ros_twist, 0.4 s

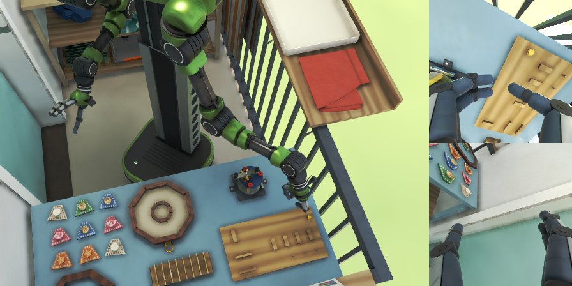R 391 -168 226, 99 7 -15, 16 -26 95, 126, tips 0 -75 146, 12 74 147, -12 74 147. L 167 772 113, 1 1 -100, 44 90 1, 22, tips 0 20 129, 12 -19 131, -12 -18 131. Base. Camera 811 724 1674, -40 -20 -89, -51 86 3

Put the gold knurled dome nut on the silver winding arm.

right_twist: {linear: {x: 0.000, y: 0.000, z: 0.000}, angular: {x: 0.00, y: 0.00, z: 0.00}}
right_gripper: {position: 0.126}
right_thumb: {thumb_x: 0.000, thumb_y: 0.000, thumb_z: 0.000}
right_index: {index_x: 0.000, index_y: 0.000, index_z: 0.000}
right_middle: {middle_x: 0.000, middle_y: 0.000, middle_z: 0.000}
left_twist: {linear: {x: -0.009, y: 0.162, z: -0.109}, angular: {x: -0.04, y: 0.01, z: 0.20}}
left_gripper: {position: 0.022}
left_thumb: {thumb_x: 0.000, thumb_y: 0.000, thumb_z: 0.000}
left_index: {index_x: 0.000, index_y: 0.000, index_z: 0.000}
left_middle: {middle_x: 0.000, middle_y: 0.000, middle_z: 0.000}
cmd_vel: {linear: {x: 0.000, y: 0.000}, angular: {z: 0.000}}
